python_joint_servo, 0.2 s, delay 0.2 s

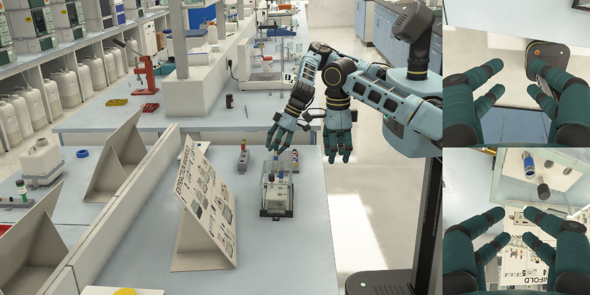R joints 114 27 -109 107 -100 64 164, 520 -26 192, 48 12 -87, -20 98 2, 20, tips 18 -20 130, 19 16 130, -19 15 130, -19 -15 130. L joints 137 73 -107 111 -67 111 -50, 382 334 317, 0 0 -100, 0 -100 0, 30, tips 19 23 131, 19 -23 131, -19 -23 131, -19 23 131. Torso joints 640. Base. Camera 629 1377 798, 5 -92 -39, -100 -3 -7
right.servo_j([1.996, 0.463, -1.910, 1.875, -1.747, 1.116, 2.859])
right.gripper.move(0.020)
right.move_thumb(0.018, -0.020, 0.130)
right.move_index(0.019, 0.016, 0.130)
right.move_middle(-0.019, 0.015, 0.130)
right.move_ring(-0.019, -0.015, 0.130)
left.servo_j([2.384, 1.280, -1.867, 1.934, -1.174, 1.939, -0.875])
left.gripper.move(0.030)
left.move_thumb(0.019, 0.023, 0.131)
left.move_index(0.019, -0.023, 0.131)
left.move_middle(-0.019, -0.023, 0.131)
left.move_ring(-0.019, 0.023, 0.131)
torso.move(0.640)
base.move(0.000, 0.000, 0.000)

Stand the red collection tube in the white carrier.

right.servo_j([2.028, 0.709, -1.929, 1.824, -1.674, 1.112, 2.555])
right.gripper.move(0.022)
right.move_thumb(0.018, -0.019, 0.130)
right.move_index(0.019, 0.019, 0.131)
right.move_middle(-0.019, 0.019, 0.131)
right.move_ring(-0.019, -0.019, 0.131)
